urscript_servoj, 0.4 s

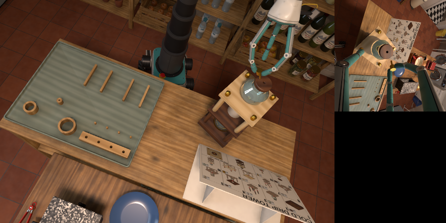R joints 107 8 -85 107 80 -98 127, 558 133 462, 47 -2 -88, 76 -49 42, 72, tips 0 -94 199, 12 15 200, -13 5 203. Torso joints 445. Base. Camera 954 -242 1037, -39 14 -91, 2 99 15
servoj([1.8597, 0.1345, -1.4791, 1.8624, 1.3922, -1.7114, 2.2235])
rq_move(150)
set_thumb([0.000, -0.094, 0.199])
set_index([0.012, 0.015, 0.200])
set_middle([-0.013, 0.005, 0.203])
set_torso([0.445])
set_base([0.000, 0.000, 0.0000])

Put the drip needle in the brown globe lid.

servoj([1.8621, 0.0328, -1.5387, 1.7923, 1.3124, -1.6885, 2.2668])
rq_move(171)
set_index([0.005, 0.012, 0.197])
set_middle([-0.006, 0.007, 0.201])
